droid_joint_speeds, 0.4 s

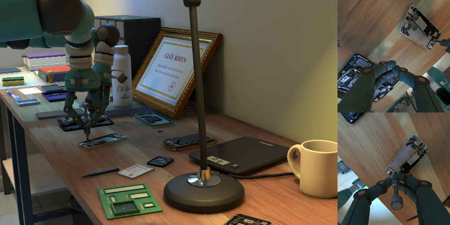R joints 115 52 -88 101 94 -77 104, 498 -84 65, 0 -1 -100, 86 -51 0, 4, tips 0 -11 144, 12 10 146, -12 11 146. L joints 103 33 -65 59 -84 96 -90, 564 47 53, -28 -13 -95, -70 -65 29, 0, tips 0 5 145, 12 -3 147, -12 -5 146. Torso joints 382. Base. Camera 172 -1256 391, 43 87 -25, 90 -45 -2

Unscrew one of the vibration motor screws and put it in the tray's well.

[-0.04, 0.03, 0.04, 0.03, -0.03, -0.02, -2.01, 1.00, 0.000, 0.000, 0.000, 0.000, 0.000, 0.000, 0.000, 0.000, 0.000, 0.00, 0.00, 0.00, 0.00, 0.00, 0.00, 0.00, 1.00, 0.000, 0.000, 0.000, 0.000, 0.000, 0.000, 0.000, 0.000, 0.000, 0.001, 0.000, 0.000, 0.000]
